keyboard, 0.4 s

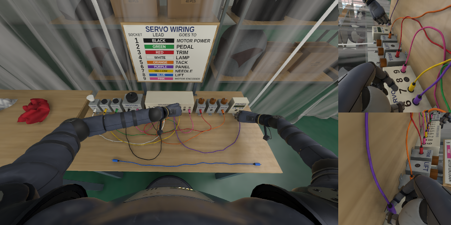R 493 671 443, 14 70 70, -99 9 11, 3, tips 14 33 124, 16 58 125, 6 44 71, -10 40 62, -21 39 57. L 36 590 435, 2 71 70, -100 5 -3, 12, tips 15 -28 124, 16 -66 126, 6 -44 74, -10 -40 66, -21 -39 59. Base. Head 0 54. Camera 698, 0 81 58, 100 0 0

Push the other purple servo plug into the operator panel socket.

R> a4 r6 s3 k1 q2 l15 x3 middle 0 0 -2 ring 0 0 -1 little 0 1 -2
